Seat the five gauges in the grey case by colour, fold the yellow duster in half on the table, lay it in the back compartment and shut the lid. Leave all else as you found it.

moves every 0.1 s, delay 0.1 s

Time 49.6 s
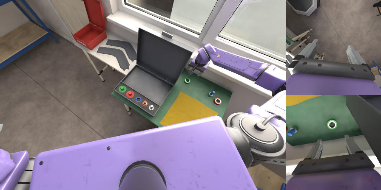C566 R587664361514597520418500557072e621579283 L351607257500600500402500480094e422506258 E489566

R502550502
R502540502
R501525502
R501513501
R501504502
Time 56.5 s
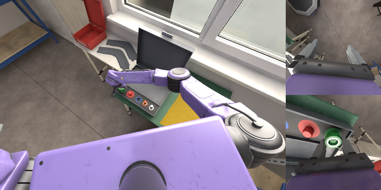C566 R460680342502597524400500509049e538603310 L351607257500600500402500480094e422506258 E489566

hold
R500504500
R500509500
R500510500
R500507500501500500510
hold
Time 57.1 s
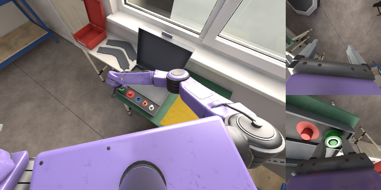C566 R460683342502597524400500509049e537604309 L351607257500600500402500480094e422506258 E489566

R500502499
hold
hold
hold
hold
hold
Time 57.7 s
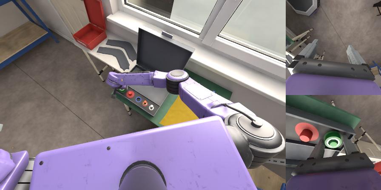C566 R460684342502597525400500509059e536604309 L351607257500600500402500480094e422506258 E489566

R501487500
R505474500e512490509
R518462499499501500500e527484516
R535461498498503500500e543484518
R552471496497505501500e557487516
R563483495497506501500e565493509
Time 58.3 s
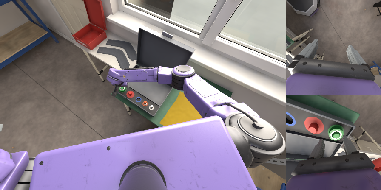C566 R467672342502597524401500511059e550599314 L352607257500600500402500480094e422506258 E489566

R569493494497507501500
R570497494497507500491
R570498494496507500500
R570498494496506500500e564494486
R570497494496506501500
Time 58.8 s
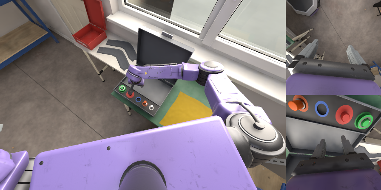C566 R499668339502598519402498521050e578596313 L351607257500600500402500480094e422506258 E489566

R570498494497506501500
R570498494497507501500
R570498494497507500500e556486469
R570497495497507500500e553484465
R570497494497506500500e548483462
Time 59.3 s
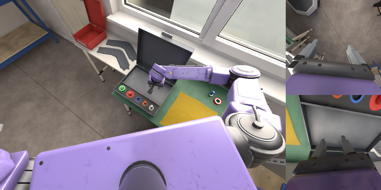C566 R525667337502599515404497529050e603591301 L351607257500600500402500480094e422506258 E489566

R570498494496506500500
R569497494496506501500
R569498494497506501500
R569497494497507501500
R569497494497507500500
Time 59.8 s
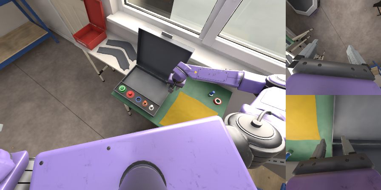C566 R558666334502599510408498539050e621581283 L351607257500600500402500480094e422506258 E489566

R568497494497507501500
R568497495497506501500
R568497495497506501500
R569497495497506500500
R569497494497506500500
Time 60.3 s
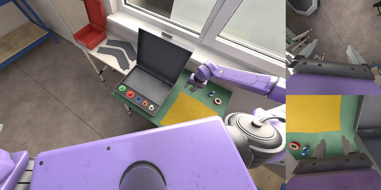C566 R585665332501600506412498547050e628571266 L351607257500600500402500480094e422506258 E489566

R569497494497506501500
R569497494497507501500e503486479
R568500495497507501500e501488486
R564503497497506500500
R550511500498504500500
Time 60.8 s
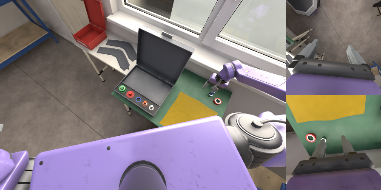C566 R614664329500600501417499555050e630566258 L351607258500600500402500480094e422507258 E489566

R533516504
R516517504
R507511503
R502505502
hold
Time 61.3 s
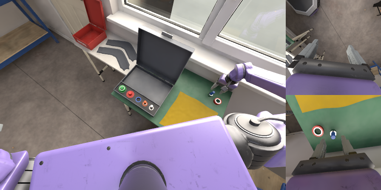C566 R626669330500600500418500557050e629568260 L351607257500600500402500480094e422506258 E489566

R500501500
hold
hold
hold
hold
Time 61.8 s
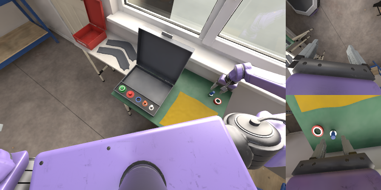C566 R626670330500600500418500557050e630568260 L351607257500600500402500480094e422506258 E489566

R500508500
R500517499500500500489
R499527499
R499530499
R500528500
R500524500
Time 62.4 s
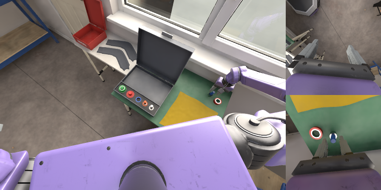C566 R626679330500600500418500557039e629572265 L351607257500600500402500480094e422506258 E489566

R500515500
hold
hold
R500500499500500500460
hold
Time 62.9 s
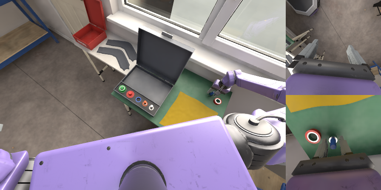C566 R626684330500600500418500557039e628573267 L351607257500600500402500480094e422506258 E489566

hold
hold
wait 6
R499488500
R497474500
R488458500
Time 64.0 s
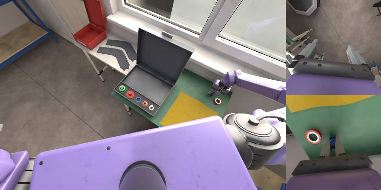C567 R625680330500600500418500557017e628572265 L351607257500600500402500480094e422506257 E489566

R475453498
R457463496
R444478495
R435492495
R432497495
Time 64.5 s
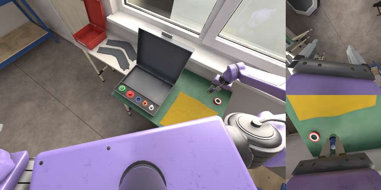C566 R611667329500600500418500557017e630568260 L351607258500600500402500480094e422506258 E489566

R431499495
R431499494
R431499494
R432500494
R432500495
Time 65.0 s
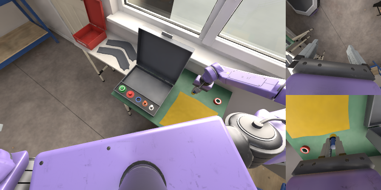C566 R581667327500600500418500557017e627574270 L351607257500600500402500480094e422506258 E489566

R432499495e484522535
R432499495e480525537
R431499494e476527538
R431499494e471526540
R431499494e466525541
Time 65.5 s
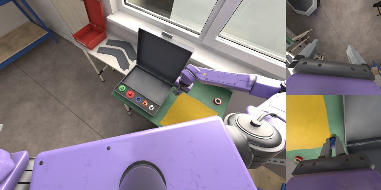C566 R549667324500600500418500557017e618584286 L351607257500600500402500480094e422506258 E489566

R432499494e461524540
R432499494e456523539
R432499495e452521537
R432499495e448520534
R432499495e445518531
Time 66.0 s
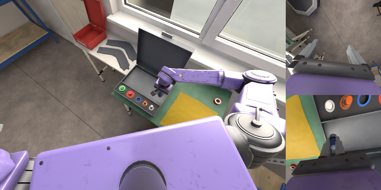C566 R523667322500600500418500557017e599594303 L351607257500600500402500480094e422506258 E489566

R432500494e442516527
R435504494e441515521
R440509495e444516514
R457518496
R476524497
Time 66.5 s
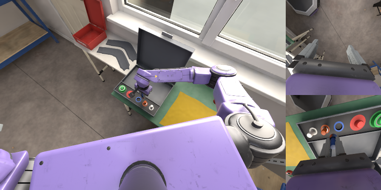C566 R493670320500600500418500557017e575601312 L352607257500600500402500480094e422506258 E489566

R492521499
R499513500
R501505501
R501502500
R500501500
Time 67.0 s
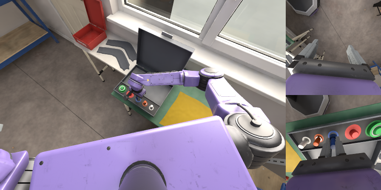C566 R491676320500600500418500557017e572604311 L351607257500600500402500480094e422506258 E489566

hold
hold
hold
R501502499
R500505499
R500509499
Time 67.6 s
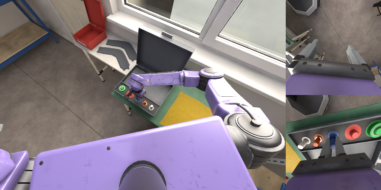C566 R491676320500600500418500557017e572604311 L351607257500600500402500480094e422506258 E489566

R500511500
R500509500
hold
hold
hold
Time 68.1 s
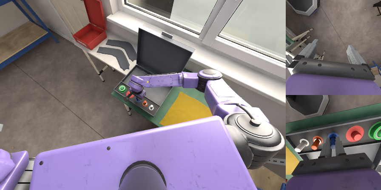C566 R491680320500600500418500557017e572605310 L351607257500600500402500480094e422506258 E489566

R501503500
R501507500
R501508500
R500506499500500500517
R500503500
R500502500
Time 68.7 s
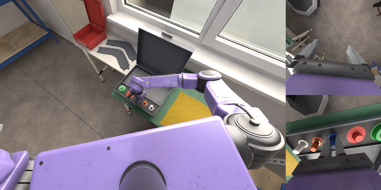C566 R491682320500600500418500557034e572606309 L351607257500600500402500480094e422506258 E489566

hold
hold
R500500500
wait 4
R501486500
R503473500
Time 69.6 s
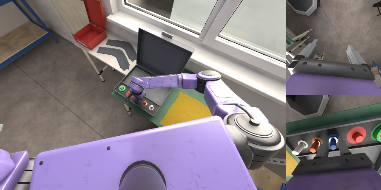C566 R491683320500600500418500557034e572606310 L351607257500600500402500480094e422506258 E489566

R516460500e521482505
R532459498500500500516e536479500
R551470498e551481491
R563485498500500500512e560482482
R570498498e562484474
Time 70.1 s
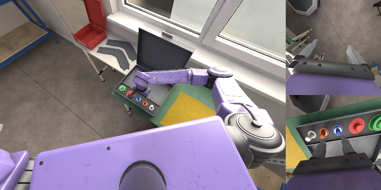C566 R502668319499600501418499557060e588598308 L352607257500600500402500480094e422506258 E489566

R572503497499500499512e561483468
R572503497e558480464
R571503497e555477460
R571503497e550475457
R571504497
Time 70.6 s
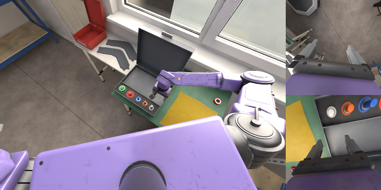C566 R533669318500600500418500557072e612589293 L351607257500600500402500480094e422506258 E489566

R572503498
R571503498
R571503498
R571503497
R571503497
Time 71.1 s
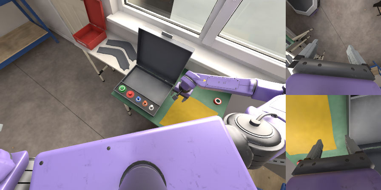C566 R563670317500600500418500557072e626576272 L351607257500600500402500480094e422506258 E489566

R571503498
R571503498
R571503498e505477469
R571502498e503480475
R571503498e502482479
